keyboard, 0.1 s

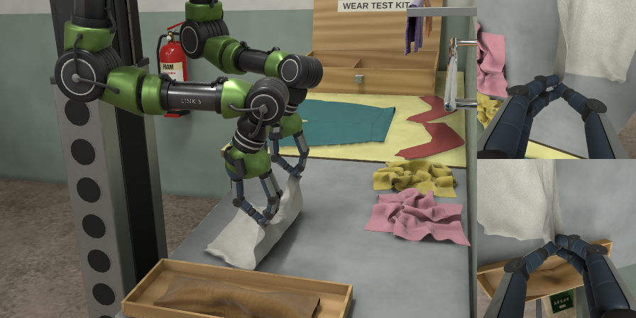R 23 495 1045, 21 97 -8, 91 -23 -34, 0, tips 0 -7 145, 12 6 145, -12 6 147. L 107 495 1292, 21 97 -6, -93 22 30, 0, tips 0 4 145, 12 -5 146, -12 1 145. Base. Camera 1405, -2 34 94, 100 5 0

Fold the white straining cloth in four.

R> a7 f3 w2 j1 L> a7 f3 w2 j1
